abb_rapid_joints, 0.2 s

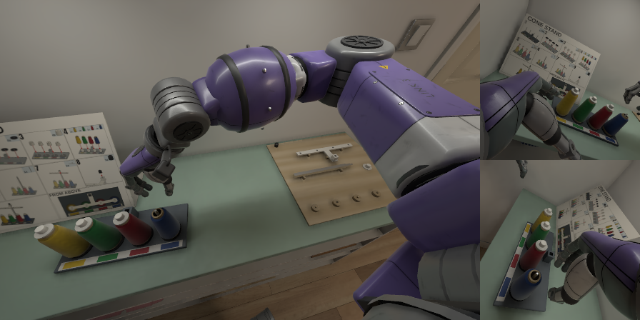R joints 124 36 -96 122 70 -54 39, 437 28 179, 0 0 -100, 57 82 0, 37, tips 14 21 124, 24 73 125, 6 72 125, -10 41 65. L joints 136 120 -119 104 146 -56 -15, 336 394 176, 6 -86 -50, -100 -7 0, 96, tips 15 12 123, 21 -106 124, 4 -106 125, -13 -107 122. Torso joints 409. Base. Head -29 46. Camera 165 -39 490, 61 -34 -72, -48 -87 0
T_ROB_R: MoveAbsJ [124.0,35.6,-96.1,121.9,70.4,-54.4,38.9], vmax, fine, tool0;
T_ROB_R: g_MoveTo 36.8;
T_ROB_R: Set_thumb [14.5,20.6,124.3];
T_ROB_R: Set_index [23.8,72.6,125.4];
T_ROB_R: Set_middle [6.1,72.3,125.2];
T_ROB_R: Set_ring [-9.8,40.7,65.4];
T_ROB_L: MoveAbsJ [136.3,119.6,-118.8,104.4,146.4,-55.7,-15.3], vmax, fine, tool0;
T_ROB_L: g_MoveTo 96.0;
T_ROB_L: Set_thumb [15.0,12.0,123.1];
T_ROB_L: Set_index [21.1,-105.7,124.2];
T_ROB_L: Set_middle [4.0,-106.2,125.3];
T_ROB_L: Set_ring [-12.5,-106.9,121.6];
Set_torso [408.5];
Set_base [0.0,0.0,0.0];
Set_head [-29.0,45.8];

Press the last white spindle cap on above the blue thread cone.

T_ROB_R: MoveAbsJ [124.1,45.4,-98.1,126.8,69.8,-53.6,37.5], vmax, fine, tool0;
T_ROB_R: g_MoveTo 36.9;
T_ROB_R: Set_thumb [14.5,20.7,124.3];
T_ROB_R: Set_index [23.9,72.5,125.4];
T_ROB_R: Set_middle [6.1,72.4,125.1];
T_ROB_R: Set_ring [-9.8,40.7,65.6];
T_ROB_L: MoveAbsJ [136.2,119.6,-119.0,104.4,146.4,-55.6,-15.4], vmax, fine, tool0;
Set_torso [409.4];
Set_base [-0.2,0.0,0.0];
Set_head [-28.8,45.8];
